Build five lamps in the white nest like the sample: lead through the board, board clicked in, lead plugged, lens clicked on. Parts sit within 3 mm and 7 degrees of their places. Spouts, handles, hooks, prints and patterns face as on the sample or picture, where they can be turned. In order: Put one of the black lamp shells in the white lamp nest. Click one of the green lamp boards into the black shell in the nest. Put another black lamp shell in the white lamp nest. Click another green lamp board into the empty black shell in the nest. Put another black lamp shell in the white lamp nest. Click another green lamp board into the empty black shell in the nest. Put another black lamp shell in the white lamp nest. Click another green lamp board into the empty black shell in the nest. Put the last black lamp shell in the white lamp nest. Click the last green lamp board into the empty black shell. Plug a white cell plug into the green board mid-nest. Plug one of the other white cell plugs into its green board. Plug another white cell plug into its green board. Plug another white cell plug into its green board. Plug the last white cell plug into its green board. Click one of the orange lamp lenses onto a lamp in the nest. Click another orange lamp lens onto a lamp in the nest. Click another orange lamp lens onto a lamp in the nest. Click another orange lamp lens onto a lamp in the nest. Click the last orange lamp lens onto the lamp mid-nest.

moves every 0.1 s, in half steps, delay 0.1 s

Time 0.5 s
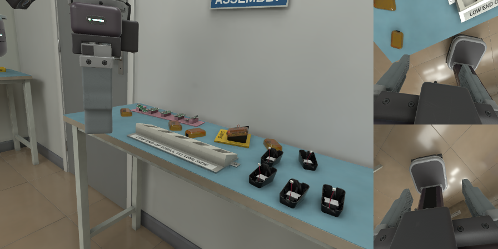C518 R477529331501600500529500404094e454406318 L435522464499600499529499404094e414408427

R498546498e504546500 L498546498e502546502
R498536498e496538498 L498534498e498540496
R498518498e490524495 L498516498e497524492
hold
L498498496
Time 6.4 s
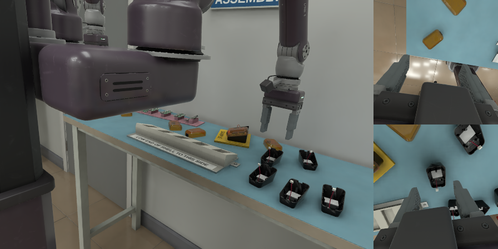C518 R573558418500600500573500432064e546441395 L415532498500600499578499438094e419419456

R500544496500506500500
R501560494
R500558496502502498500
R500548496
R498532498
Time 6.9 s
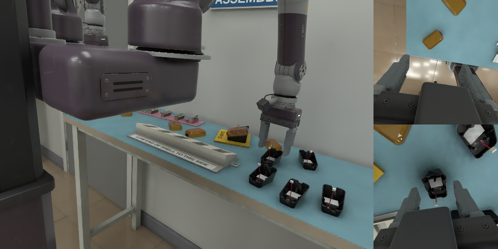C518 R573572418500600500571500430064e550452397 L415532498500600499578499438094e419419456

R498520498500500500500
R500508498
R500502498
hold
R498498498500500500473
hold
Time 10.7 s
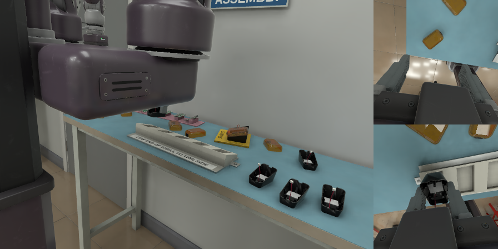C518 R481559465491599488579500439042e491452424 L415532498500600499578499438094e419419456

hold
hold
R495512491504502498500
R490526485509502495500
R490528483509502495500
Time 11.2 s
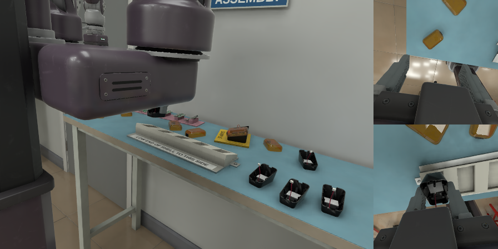C518 R481560465491599489579500438042e490452424 L415532498500600499578499438094e419419456

R492524485507502495500
R494524485
R493522489
R495512489
R495502489498500502500
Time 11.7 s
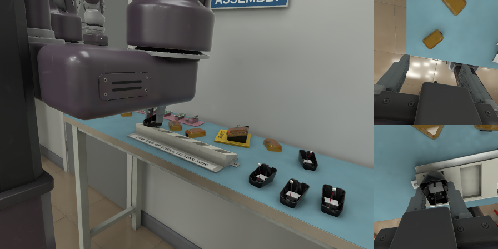C518 R478568461494600493578500437042e487455424 L415532498500600499578499438094e419419456

R497504492489500509500
R498510496480500516500
R500512498480500518500
R500516498485500512500
R500510500
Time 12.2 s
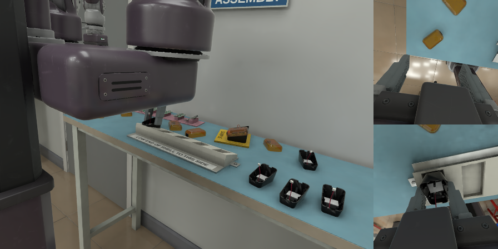C518 R477569460485597482578500438042e490460426 L415532498500600499578499438094e419419456

R500504498500502502500
hold
hold
R500504498500500500511 L502498500500500500460
L508502503502506502460
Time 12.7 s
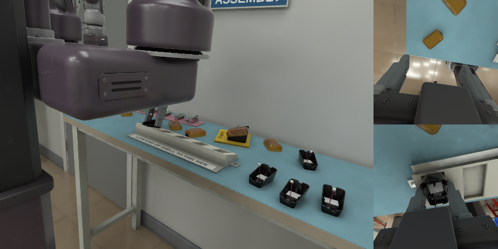C518 R478570461483596479578500437042e491463427 L415532498500600499578499438094e419419456

R500498498 L514506505502512502460
R502482500 L521510510504518504487
R506464501 L528512517503524506500
R510438497 L534518522503532508500
R518420486500502500511 L539522526505536511500
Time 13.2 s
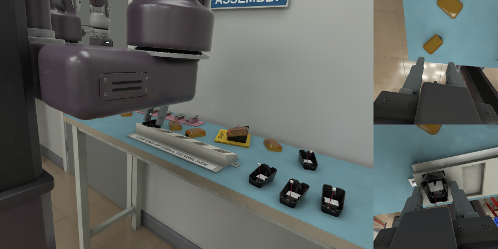C518 R478566461483596479578500437053e492457426 L420535502496600501568503426043e423422460

R540436460502502498500 L541522528505538511500
R563464436505502494500 L543522527503538510500
R578486424505504492500 L543522527503538512500
R583496418505504492500 L543522529503538512500
R583502418505504494500 L543522529503538512500
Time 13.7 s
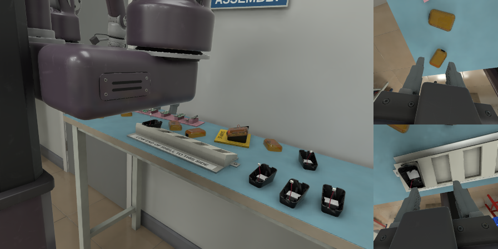C518 R490555450485597483576500435064e498443419 L430541509488599505541510409043e431428465

R583502418505504494500 L541524528501538512500
R583502418505504492500 L541522528501536512500
R583502418505504492500 L541522528501536514500
R583504418505504492500 L541522526499538514500
R583504418505504490500e559484470 L543522527499538514500e521522508
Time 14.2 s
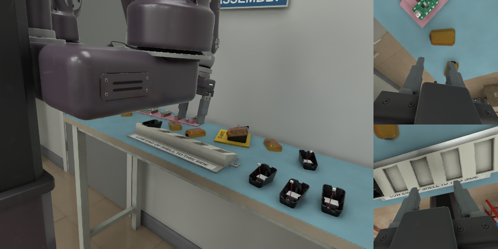C518 R512556430489599489574500432064e512435410 L441547517479597511506512401043e441436470

R583504418505504490500 L543522529499536514500
R583502418505504492500 L543524529496536516500
R583504420505504494500 L541524526496536516500
R583502422507504495500 L541520528496536516500
R581504420507504493500 L537520526496532516500
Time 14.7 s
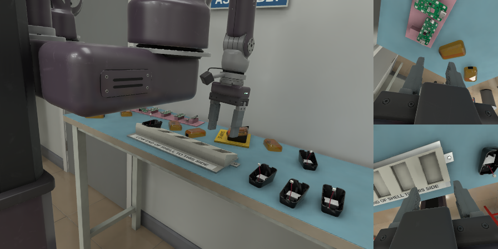C518 R535557409494600494571500430064e529432399 L452554525470594516471507404043e451447474

R576502426505504492500 L532518521497528514500
R565502436505504494500 L524512517497522510500
R554502447503504494500 L519510512497516506500
R538502462502502496500 L513506509498512504500
R527500475 L509506507500510504500
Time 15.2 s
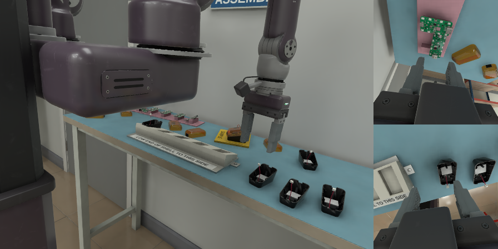C518 R553558392499600500568501427064e543432384 L460559531464591520449499414043e458457476

R516498486500500498500
hold
R498500498 L498498498500500500500
L498498498
hold
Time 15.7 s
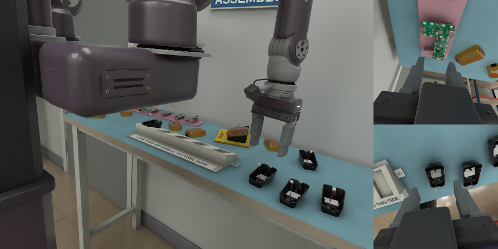C518 R557558388500600500568500427064e545432381 L462560532463591521445497416043e459459476

hold
hold
hold
L498496498
hold
hold
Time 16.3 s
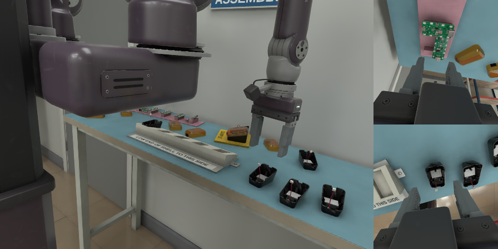C518 R557558388500600500568500427064e545432381 L462559532463591521445497416043e459459476

hold
L494510497
L488524497498500498500
L480544498
L476558497498500496500
L476558501
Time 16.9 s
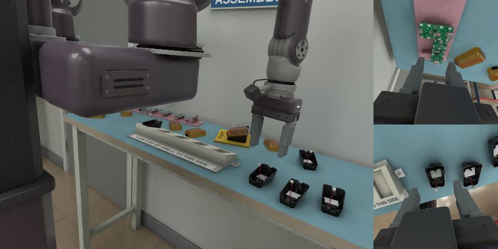C518 R557558388500600500568500427064e545432381 L460565532464591520446497416043e458462477

L479548504
L486532503
L492518501
L496506502
hold
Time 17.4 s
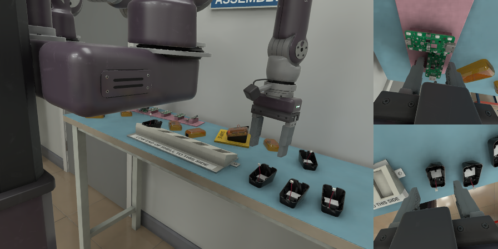C518 R557558388500600500568500427064e545432381 L455576533465592519446497416043e456471479

hold
L498502500500500500484
hold
hold
L496502498498500500493
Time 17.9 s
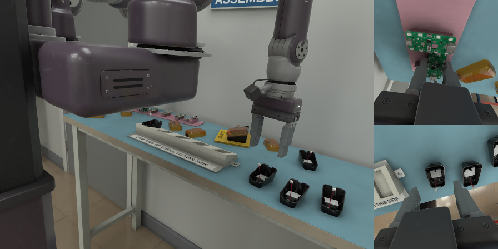C518 R557558388500600500568500427064e545432381 L455576533465592520445498416031e456471479

hold
hold
L496502498500500500504
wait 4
L496486498
L496464498
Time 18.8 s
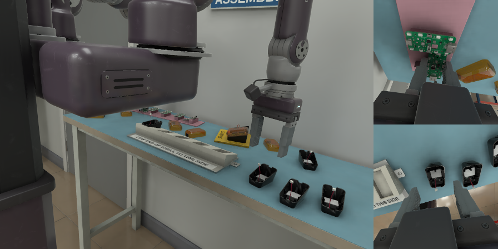C518 R557558388500600500568500427064e545432381 L455576533465592520445497416031e456471480

L501430494500498498500
L506410485502492496500
L519424456505474488500
L530448429508456481500
L535474413506448479500
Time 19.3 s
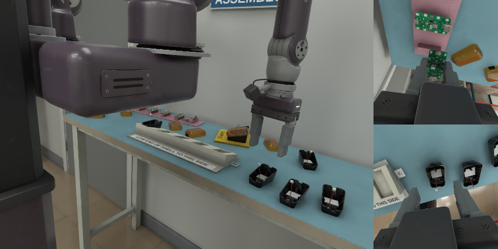C518 R557558388500600500568500427064e545432381 L457560529468593519452502412031e455455476

L540488410504444476500
L537496411504444476500
L537496411504444476500
L538496409502442478500
L540496408500442478500
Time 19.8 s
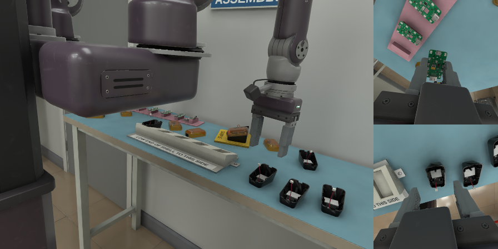C518 R557558388500600500568500427064e545432381 L467557507479597513501513401031e458443466

L540496410498442480500
L538496409496442479500
L537496411494442481500
L537494413494444481500
L534494423495450485500
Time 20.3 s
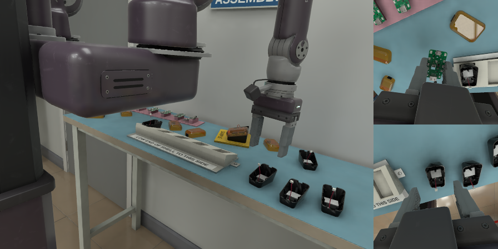C518 R557558388500600500568500427064e545432381 L477556483491600505553509416031e461437456

L527496434495458489500
L519498454495470491500
L511498471497482494500
L503498486498490498500
L501498494
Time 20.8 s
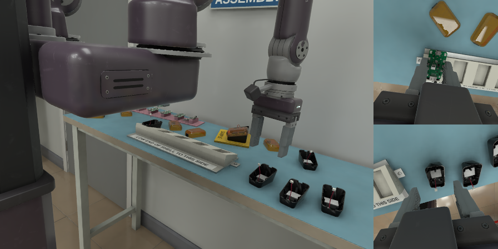C518 R557558388500600500568500427064e545432381 L484555469499600501578501437031e463434449

hold
hold
L489506489500502498500
L480514476
L470520463500502500500
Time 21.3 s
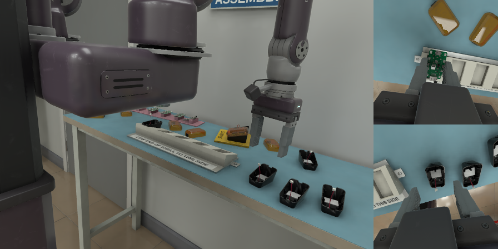C518 R557558388500600500568500427064e545432381 L483555468500600500579500439031e463434449

L466522456
L474518465500504500500
L482512478
L491504489
L494500495
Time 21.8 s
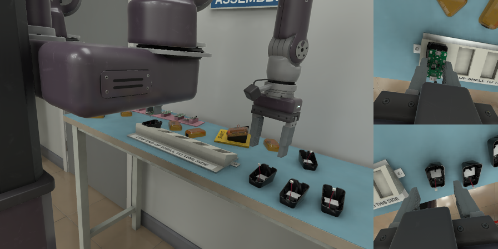C518 R557558388500600500568500427064e545432381 L477560459500600501577500437031e464435447

hold
hold
L498506500
L498512500
hold
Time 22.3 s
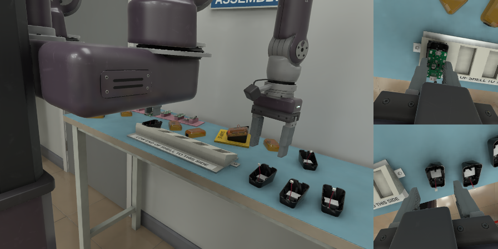C518 R557558388500600500568500427064e545432381 L476562459500600500577500437031e464436447

L500502500
hold
hold
L496508500
L496518498
L496522498
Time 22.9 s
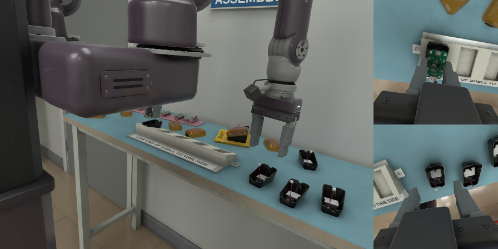C518 R557558388500600500568500427064e545432381 L476564459500600500577500437031e465437448

L496522498
L498518498
L498512500
L498506500
L498502500
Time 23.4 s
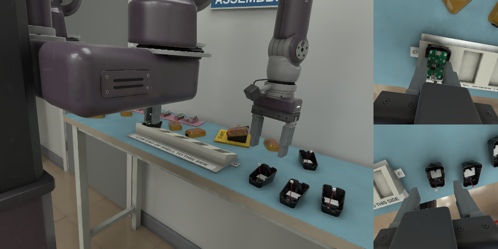C518 R557558388500600500568500427064e545432381 L476568458500600500578500437031e467442450

hold
hold
L498500500500500500510
L498500500500500500507
hold
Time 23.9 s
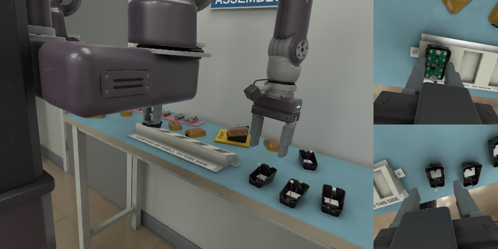C518 R557558388500600500568500427064e545432381 L476568458500600500578500437040e467442450

hold
L502496504
L507488511
L510484517
L510488519
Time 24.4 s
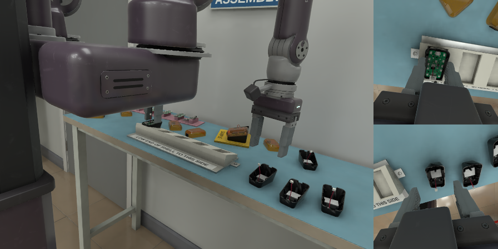C518 R557558388500600500568500427064e545432381 L477567460500600500577500437038e467442450

R498510498500502500500 L506492515500498500462
R500530500500504500500 L503496506
R500550500500506500500
R500568500500506498500
R498566498 L496502498
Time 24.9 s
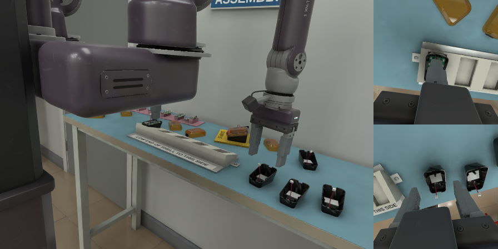C518 R558566388500600500566500425064e548438383 L479566463500600500578500438000e466441451

R496548498 L493506493
R498524500 L493512491
L495518493
R498500500502500500473 L496520498
L498522500
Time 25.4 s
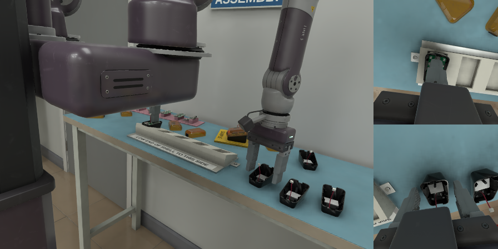C518 R557575388500600500565500424064e553448385 L478568461500600500578500437000e467443451

L498524500
hold
R500498502498500500491
hold
hold
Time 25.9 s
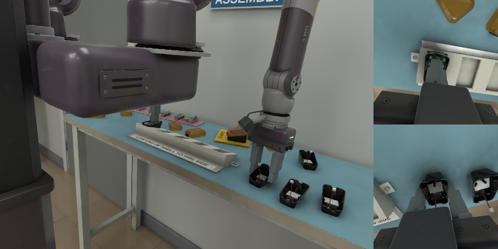C518 R557575388500600500565500424042e553449385 L478568461499600500578501437000e467443451

hold
hold
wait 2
R499498506
hold
hold
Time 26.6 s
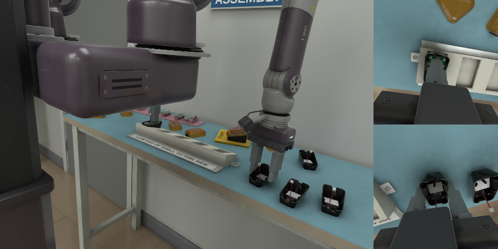C518 R557575388500600500565500424042e553449385 L478568461499600500578501437000e467443451

hold
hold
hold
R500482504 L496514500
R500462504 L498500500
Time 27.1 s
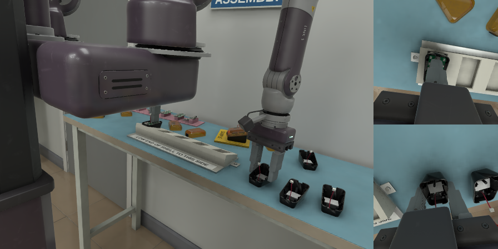C518 R557575388500600500565500424042e552449385 L478568461499600500578501437000e467443451

R498434504 L500480504
R489416507 L503456508
R465428530500498502500 L500434516
R442454556498496504500 L497432530500498498540
R428480573495492506500 L492458557500496500540
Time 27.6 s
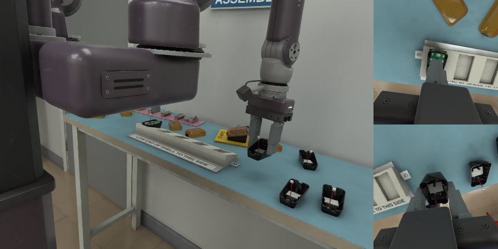C518 R553558393500600500566500425042e544434384 L479558464500600500578500438000e464436449

R425496581496492504500 L487488581500494500533
R425504583496492504500 L482502593500494500500
R423506580496492504500 L482504593500494500500
R421504578496494504500 L481504588502494502500
R422504576498494504500 L483504587502494502500
